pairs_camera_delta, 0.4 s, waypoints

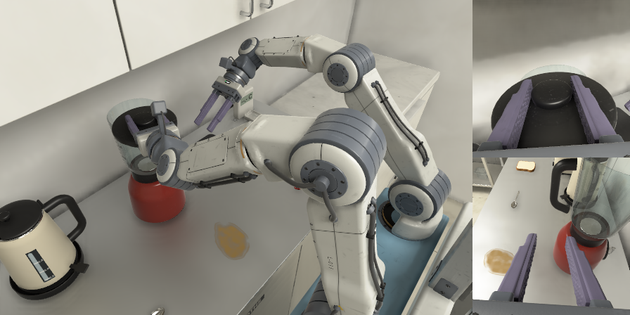R -86 -92 920, -55 83 -11, -75 -43 51, 38. L -214 -94 770, -48 -47 74, 88 -33 35, 51. Camera 832, -1 -75 -66

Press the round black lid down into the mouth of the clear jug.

R: position x=+0 y=+0 z=+0 | L: position x=-41 y=-48 z=+56 rotation rx=+0.1 ry=-0.1 rz=+0.0 grip=-10
